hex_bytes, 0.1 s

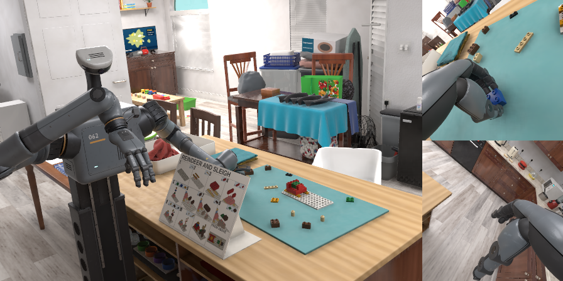R -244 453 1172, 0 100 0, 63 0 -78, 96, tips 17 -13 122, 29 106 123, 6 107 125, -18 107 121. L 68 830 1846, 0 100 1, -30 1 -95, 30, tips 16 -23 124, 26 -70 124, 6 -69 125, -13 -40 66. Base. Camera 862, -2 30 95, 100 8 0

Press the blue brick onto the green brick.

80080080080080080000080080080080080080080080080080080080080C7FB7D180080080EB4080080F7FB7FF7ED8018007F27FC800800800800800800
